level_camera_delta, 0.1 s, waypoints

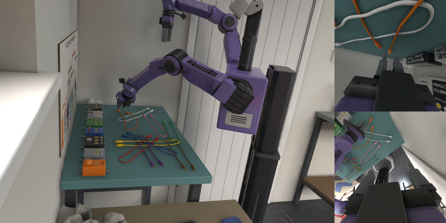R 4 96 1593, 0 100 0, 22 0 98, 94. L -209 476 1491, -32 71 63, -89 0 -45, 21. Base. Camera 1349, 3 31 95, 99 -11 0

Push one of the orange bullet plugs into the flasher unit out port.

R500500500 L498500503500501500500 B500500500
